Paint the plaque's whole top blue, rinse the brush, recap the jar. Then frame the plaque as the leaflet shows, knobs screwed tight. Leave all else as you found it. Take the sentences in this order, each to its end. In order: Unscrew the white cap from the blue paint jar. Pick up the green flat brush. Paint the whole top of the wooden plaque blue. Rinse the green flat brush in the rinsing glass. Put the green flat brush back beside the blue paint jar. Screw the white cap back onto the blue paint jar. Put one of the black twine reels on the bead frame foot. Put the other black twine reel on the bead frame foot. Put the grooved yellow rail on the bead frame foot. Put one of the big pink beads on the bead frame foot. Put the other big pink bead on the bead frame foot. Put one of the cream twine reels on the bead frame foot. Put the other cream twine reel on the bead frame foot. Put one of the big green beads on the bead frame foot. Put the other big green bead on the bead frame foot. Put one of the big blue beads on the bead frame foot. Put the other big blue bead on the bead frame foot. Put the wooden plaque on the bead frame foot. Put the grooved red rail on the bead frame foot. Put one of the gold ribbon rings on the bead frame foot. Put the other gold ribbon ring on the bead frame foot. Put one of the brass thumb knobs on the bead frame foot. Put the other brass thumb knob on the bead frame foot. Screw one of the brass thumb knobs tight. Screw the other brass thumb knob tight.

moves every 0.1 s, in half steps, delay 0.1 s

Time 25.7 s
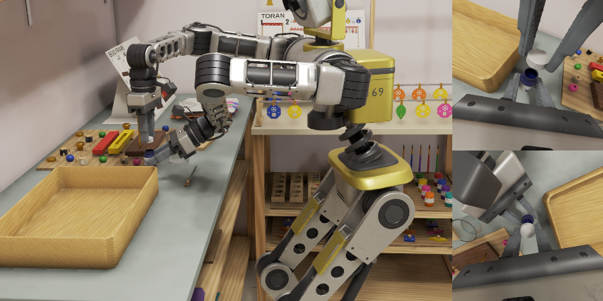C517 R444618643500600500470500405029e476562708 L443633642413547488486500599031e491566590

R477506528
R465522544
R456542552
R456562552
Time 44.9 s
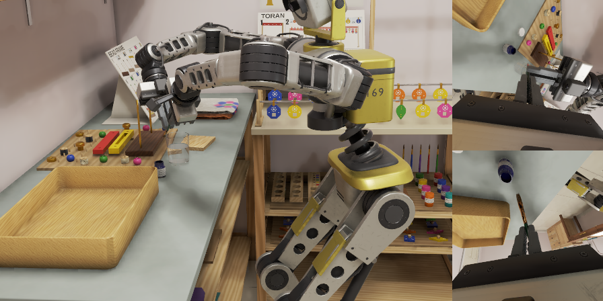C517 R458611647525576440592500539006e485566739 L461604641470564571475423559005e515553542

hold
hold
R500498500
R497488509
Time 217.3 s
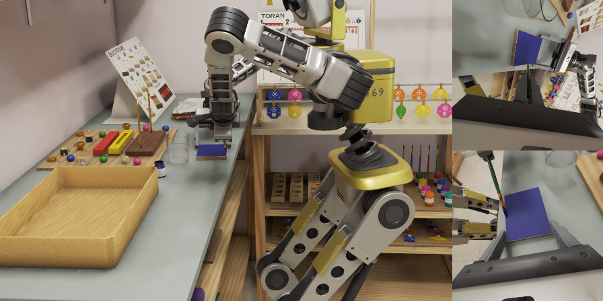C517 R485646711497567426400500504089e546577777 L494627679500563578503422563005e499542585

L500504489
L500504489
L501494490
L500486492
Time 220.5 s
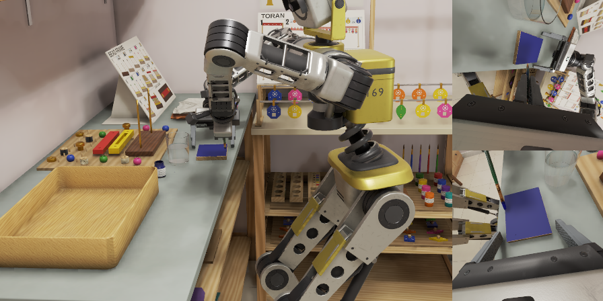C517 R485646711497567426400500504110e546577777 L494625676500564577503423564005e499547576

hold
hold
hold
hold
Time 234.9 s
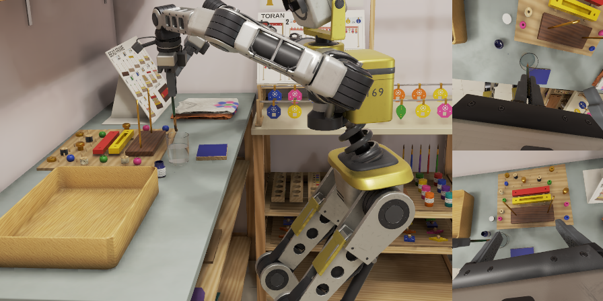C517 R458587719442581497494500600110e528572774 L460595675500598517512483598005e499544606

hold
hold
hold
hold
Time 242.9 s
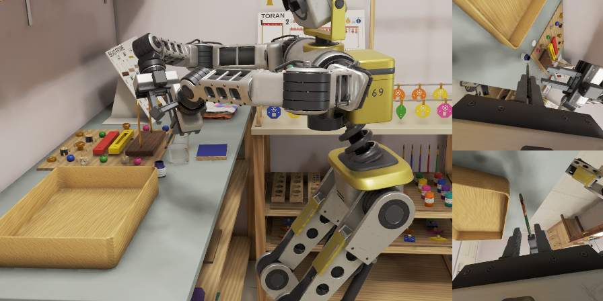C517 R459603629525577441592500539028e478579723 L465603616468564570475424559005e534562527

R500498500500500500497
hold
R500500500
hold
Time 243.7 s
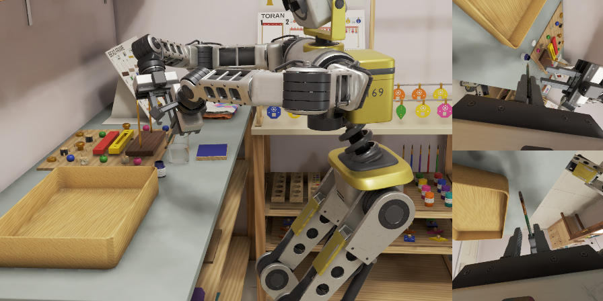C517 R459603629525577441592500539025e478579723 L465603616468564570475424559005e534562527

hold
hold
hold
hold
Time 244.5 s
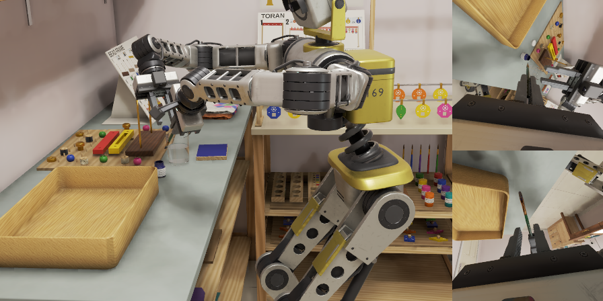C517 R459603629525577441592500539025e478579723 L465603616468564570475424559005e534562527

hold
hold
hold
hold
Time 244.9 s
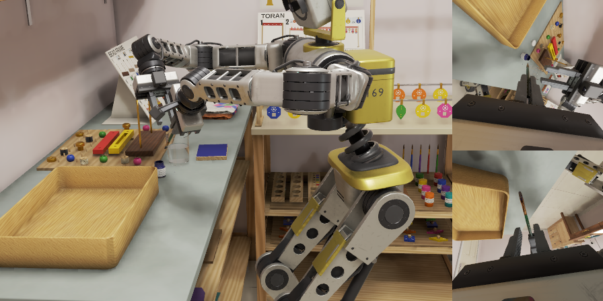C517 R459603629525577441592500539025e478579723 L465603616468564570475424559005e534562527

hold
hold
hold
hold
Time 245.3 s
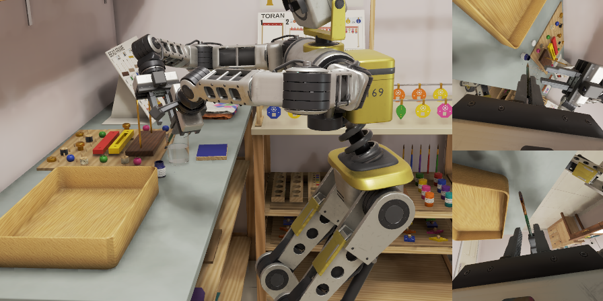C517 R459603629525577441592500539025e478579723 L465603616468564570475424559005e534562527

hold
hold
hold
hold
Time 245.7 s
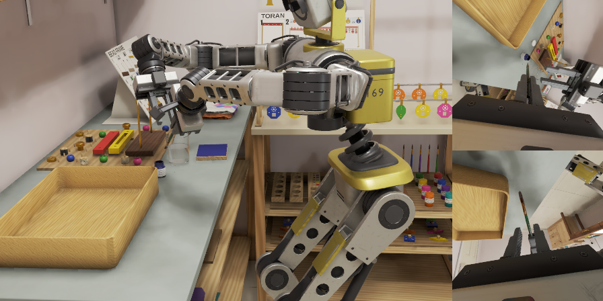C517 R459603629525577441592500539025e478579723 L465603616468564570475424559005e534562527

hold
R503508494
R505518486
R509528478
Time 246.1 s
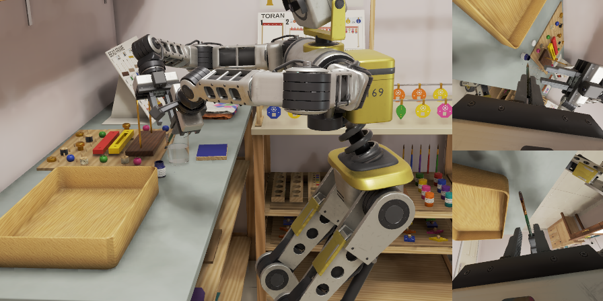C517 R460604628525577441592500539025e478580722 L465603616468564570475424559005e534562527

R510532474
R511530477
R508522483
R503512491
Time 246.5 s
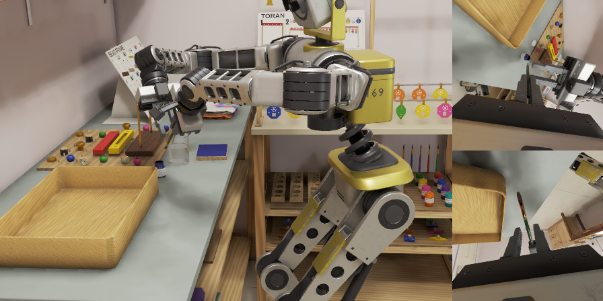C517 R462611622525577441592500539025e477582719 L465603616468564570475424559005e534562527

R500504497
hold
R501500501500500500475
hold
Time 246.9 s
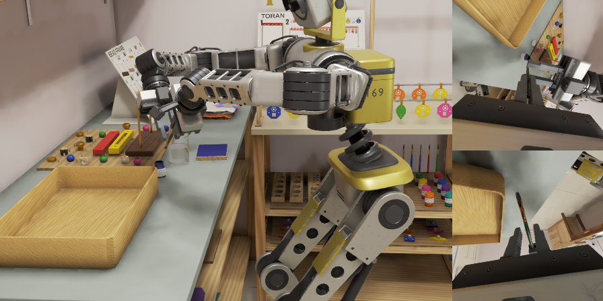C517 R462611622525577441592500539024e477583719 L465603616468564570475424559005e534562527

hold
hold
hold
hold
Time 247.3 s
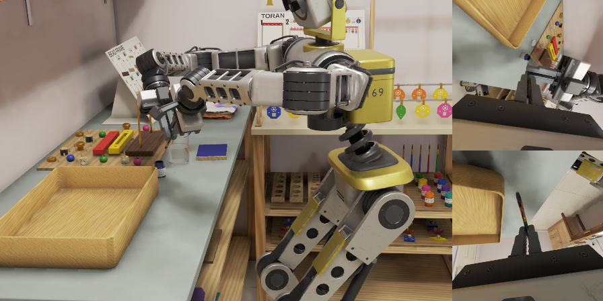C517 R462611622525577441592500539006e477583719 L465603616468564570475424559005e534562527

hold
hold
R499498501
hold
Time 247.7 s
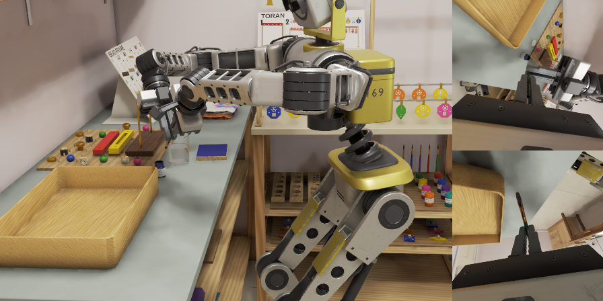C517 R462611622525577441592500539006e477583719 L465603616468564570475424559005e534562527

hold
hold
hold
hold
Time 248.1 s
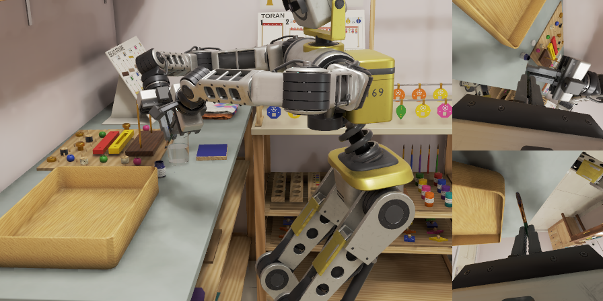C517 R462611622525577441592500539006e477582719 L465603616468564570475423559005e534562527

hold
L501500499500500500525
hold
L500500500
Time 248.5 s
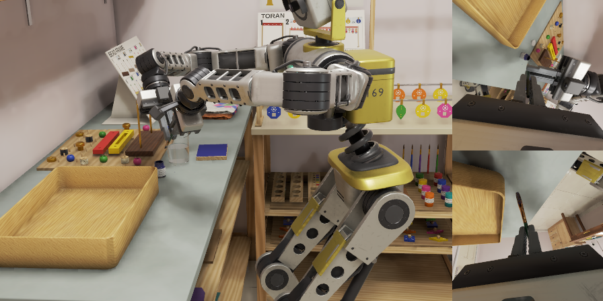C517 R462611622525577441592500539006e477582719 L465603616468564570475423559030e534562527

hold
L501496496
L508486486
L513472471
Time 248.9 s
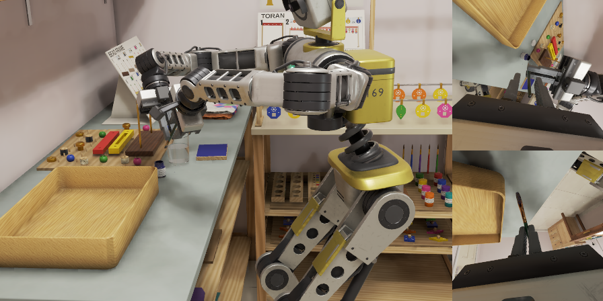C517 R462611622525577441592500539006e477583719 L465603615468564570475423559030e535562526

L518458457
L521452448
L520460455
L513474471
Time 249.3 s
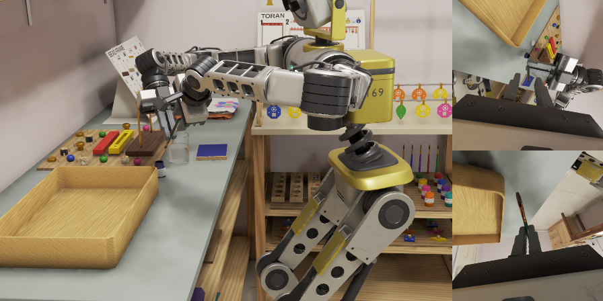C517 R462611622525577441592500539006e477583719 L470594605468564570475423559030e545563522

L505488489
hold
L500500500
hold
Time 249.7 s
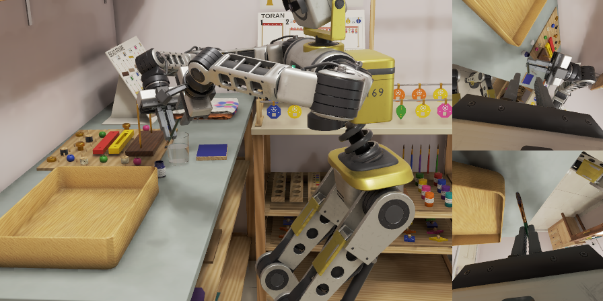C517 R462611622525577441592500539006e477583719 L471591602468564570475423559030e546564522

hold
hold
hold
hold
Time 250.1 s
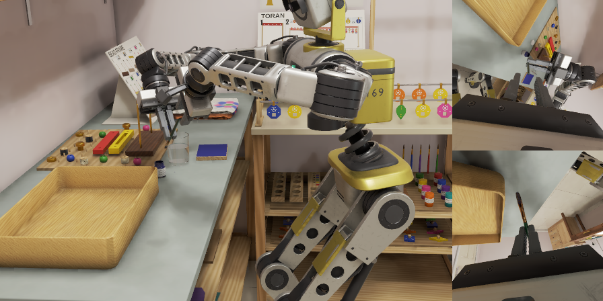C517 R462611622525577441592500539006e477583719 L471591602468564570475423559030e546564522

hold
hold
hold
hold
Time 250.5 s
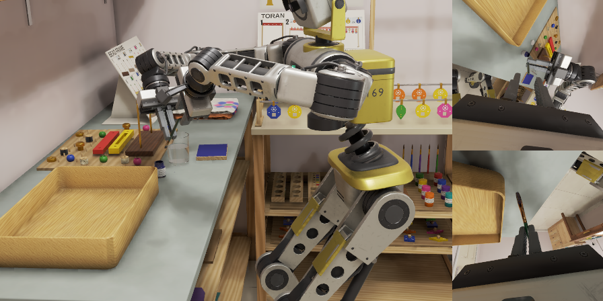C517 R462611622525577441592500539006e477583719 L471591602468564570475423559030e546564522

R502500504499494504500
R503500508499488510500
R506502514500482514500
R508502518501476520500
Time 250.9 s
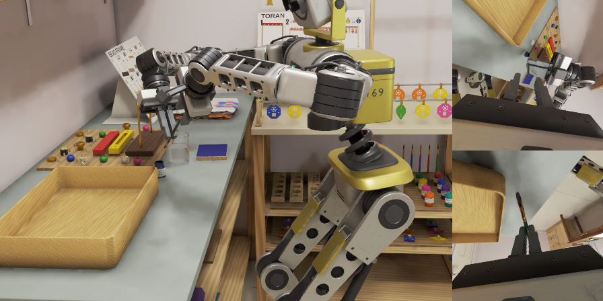C517 R462611624525578442589504544006e477582720 L471591602468564570475423559030e546564522

R508500521501472523500
R508500521501472523500
R509502522501472523500
R509502522501470523500
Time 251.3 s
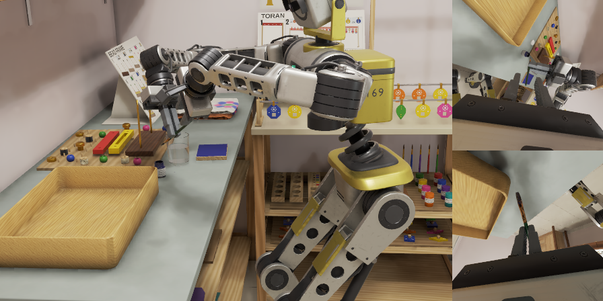C517 R464611628523582448576518562006e478581723 L471591602468564570475423559030e546564522

R509500522501470523500
R508500524502470521500
R508502524502468518500
R508502521502468518500
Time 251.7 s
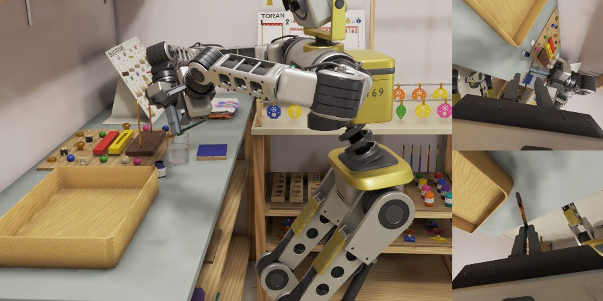C517 R466612633520586453555529578006e479580725 L471591602468564570475423559030e546564522

R508502521501470520500
R508504521503470520500
R508508518503468517500
R506512514503466517500
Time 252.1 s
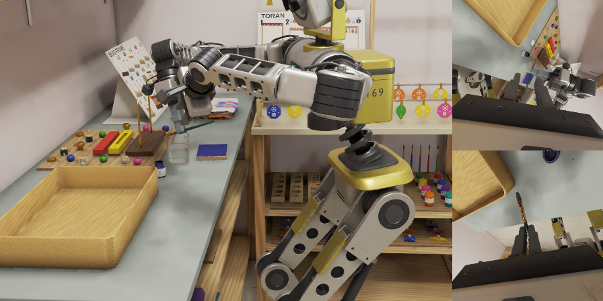C517 R468612638518590460530534589006e479580727 L471591603468564570475423559030e546564522

R503516511503466517500
R503520508502466515500
R503522508503466514500
R502522507503468514500
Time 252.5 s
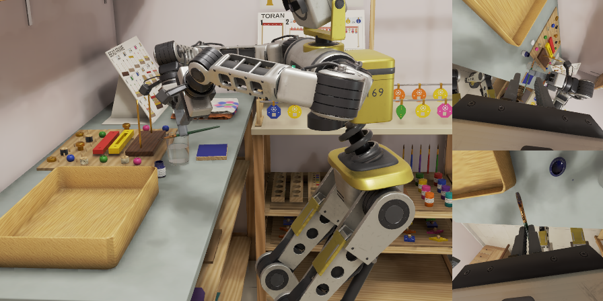C517 R469616640516593466501534594006e479580727 L471591602468564570475423559030e546564522

R502524507503468514500
R502524507505466515500
R502522507505466515500
R500522508503466514500
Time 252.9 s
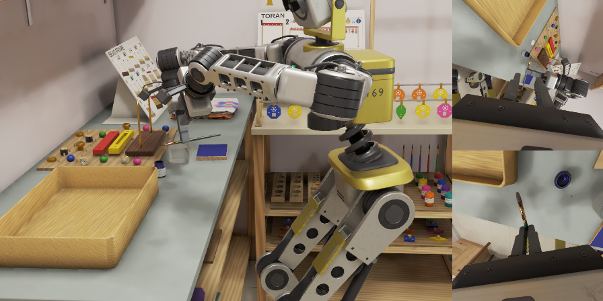C517 R469621642514595473473530592006e479581726 L471591602468564570475423559030e546564522

R500522508505466513500
R500522506505466513500
R500522506505466513500
R502522507506466511500
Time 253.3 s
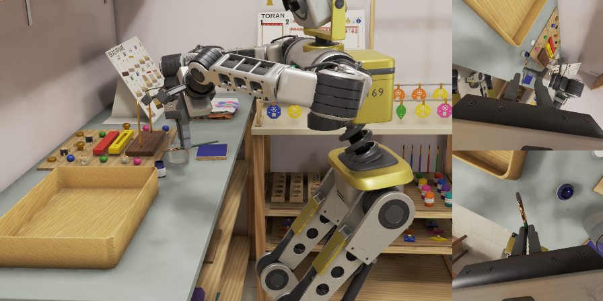C517 R469627644510598480444522580006e478582725 L471591602468564570475423559030e546564522

R502522507506466508500e498498496
R502522507506464508500e498496496
R502520507506464508500
R502522507507464507500
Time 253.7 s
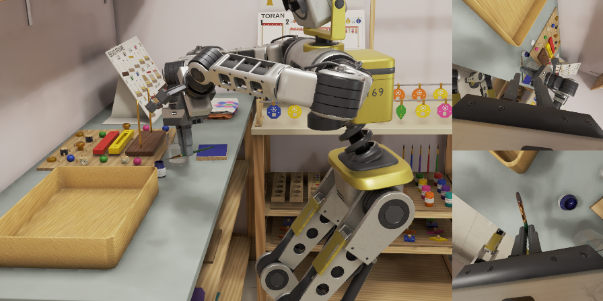C517 R470631645508599486425515565006e478582723 L471591602468564570475423559030e546563522

R500522508507464507500
R500522508507466507500
R502522507506466508500
R502522507506464508500
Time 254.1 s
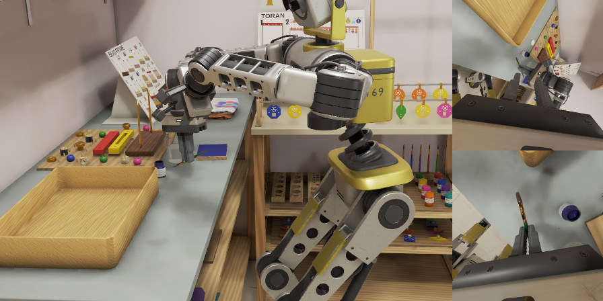C517 R470636647505600494410507543006e478583722 L471591602468564570475423559030e546563522

R502522507507464507500
R502522507506468505500
R502528504504476504500
R500532503503486503500
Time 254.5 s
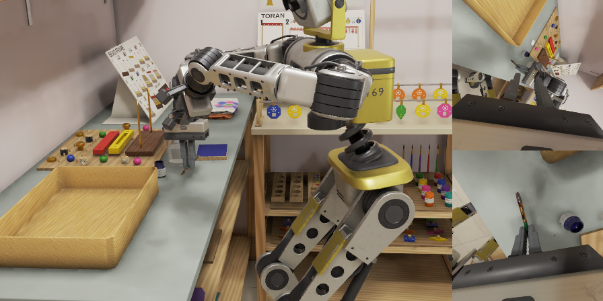C517 R470641648501600499402501518006e478584720 L471591602468564570475423559030e546563522

R499530501501494501500
R500526500
hold
R500504500
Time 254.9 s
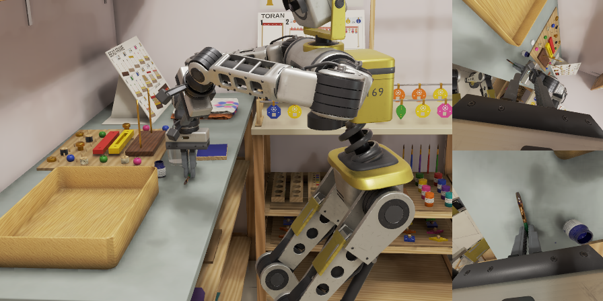C517 R470648649500600500401500514006e478587720 L471591602468564570475423559030e546563522

hold
hold
hold
hold
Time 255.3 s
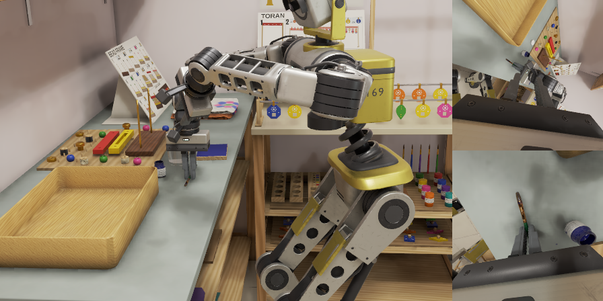C517 R470648649500600500401500514006e478587720 L471591602468564570475423559030e546563522

hold
R500500500500500500514
hold
hold
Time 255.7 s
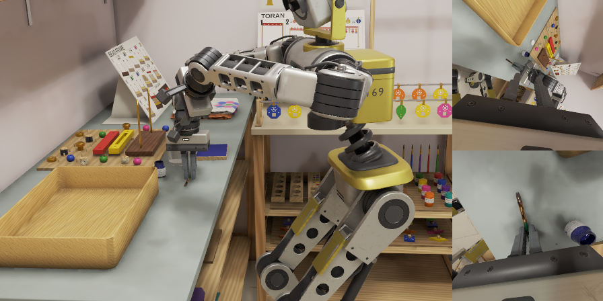C517 R470648649500600500401500514020e478587720 L471591602468564570475423559030e546563522

hold
hold
hold
hold
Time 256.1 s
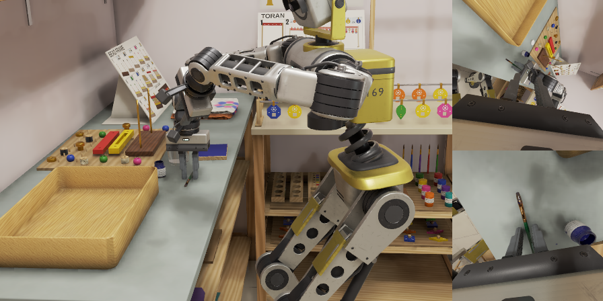C517 R470648649500600500401500514020e478587720 L471591602468564570475423559030e546563522

hold
hold
hold
hold
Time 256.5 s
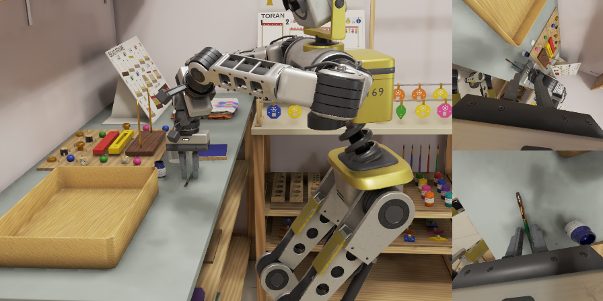C517 R470648649500600500401500514020e478587720 L471591602468564570475423559030e546563522

hold
hold
hold
hold
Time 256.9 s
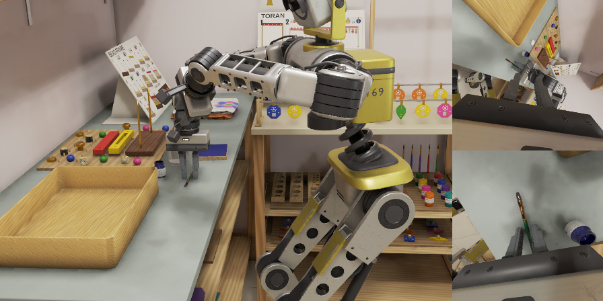C517 R470648649500600500401500514020e478587720 L471591602468564570475423559030e546563522

hold
hold
hold
hold
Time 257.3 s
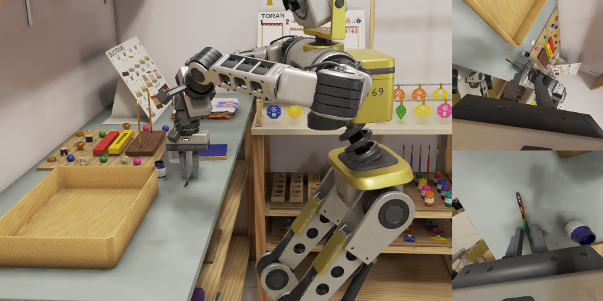C517 R470648649500600500401500514020e478587720 L471591602468564570475423559030e546563522

hold
hold
hold
hold
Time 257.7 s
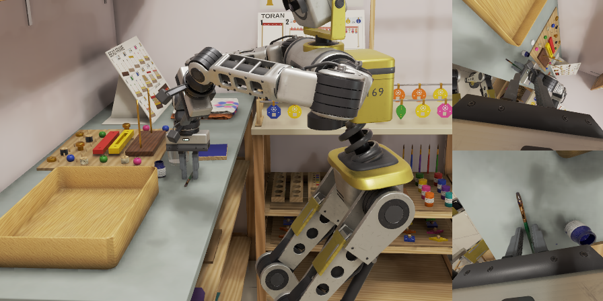C517 R470648649500600500401500514020e478587720 L471591602468564570475423559030e546563522

hold
hold
hold
hold
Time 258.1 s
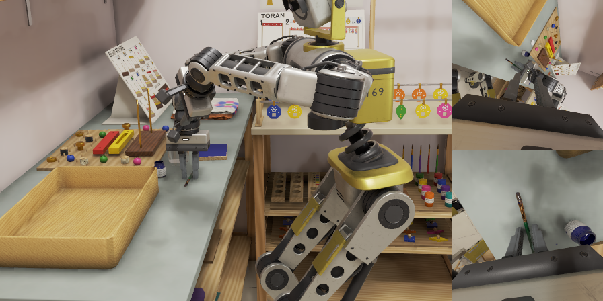C517 R470648649500600500401500514020e478587720 L471591602468564570475423559030e546563522

hold
hold
hold
hold
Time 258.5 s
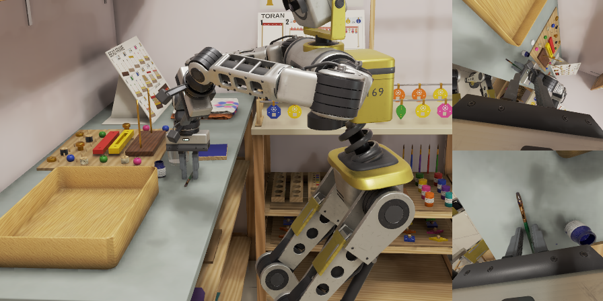C517 R470648649500600500401500514020e478587720 L471591602468564570475423559030e546563522

hold
R500480500 L496508510496500504500
R500458500 L492520520489498509504
R504432504 L487532534481498515500
